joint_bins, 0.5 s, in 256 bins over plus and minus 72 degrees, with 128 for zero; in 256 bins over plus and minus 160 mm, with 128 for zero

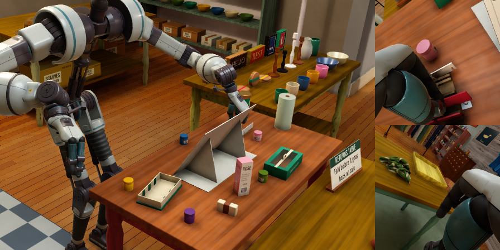R joints -12 77 32 121 34 -62 54, 614 -608 253, 27 -21 -94, 88 -35 33, 30, tips 21 23 153, 22 93 155, 8 54 93. L joints 31 58 -20 117 39 -82 42, 595 401 37, -19 2 -98, -97 -18 18, 0, tips 22 -50 153, 26 -67 155, 8 -55 89. Torso joints 508. Base. Camera 1599 -1420 1039, -52 73 -44, 80 60 6

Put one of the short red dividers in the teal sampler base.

128 128 128 128 128 128 128 65 128 128 128 128 128 128 128 128 128 135 131 131 134 138 122 123 1 128 128 128 128 128 128 128 128 123 128 128 128 128
